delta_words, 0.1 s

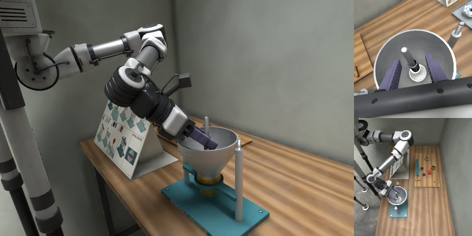R 54 215 480, 74 65 16, 22 0 -98, 48. Base. Camera 399, -3 31 95, 100 8 0

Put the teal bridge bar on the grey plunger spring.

R left 13 up 12 near 2
